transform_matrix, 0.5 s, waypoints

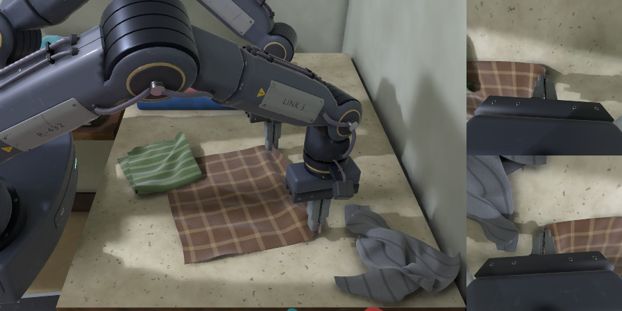R 611 -124 25, 0 0 -100, -99 -11 0, 3. L 576 120 26, 0 0 -100, 99 14 0, 2. Base. Camera 398 -712 611, 9 80 -59, 99 -11 0
right matrix: 0.114 -0.993 0.003 0.611 -0.993 -0.114 -0.002 -0.124 0.002 -0.003 -1.000 0.025; gripper: 0.003
left matrix: -0.143 0.990 -0.003 0.576 0.990 0.143 0.004 0.120 0.004 -0.003 -1.000 0.026; gripper: 0.002
base: 0.000 0.000 0.000

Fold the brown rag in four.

right matrix: 0.108 -0.994 -0.004 0.589 -0.994 -0.108 0.004 -0.128 -0.004 0.003 -1.000 0.072
left matrix: -0.144 0.990 0.002 0.554 0.990 0.144 0.006 0.118 0.006 0.003 -1.000 0.071; gripper: 0.004
base: 0.000 0.000 -0.001
